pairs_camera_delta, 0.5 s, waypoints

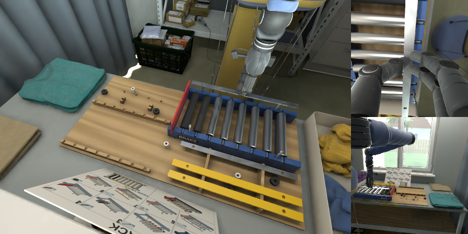R 264 -107 686, 0 60 80, 32 -76 57, 0, tips 0 -11 176, 15 9 178, -15 9 178. Base. Camera 653, 0 -59 -81

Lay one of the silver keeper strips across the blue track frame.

position x=+1 y=-2 z=+7 rotation rx=+0.5 ry=+0.0 rz=+0.0 grip=+1 thumb thumb_x=+0 thumb_y=+21 thumb_z=-11 index index_x=+0 index_y=-17 index_z=-8 middle middle_x=+0 middle_y=-17 middle_z=-8 | base forward=+0 left=+0 turn_left=+0.0
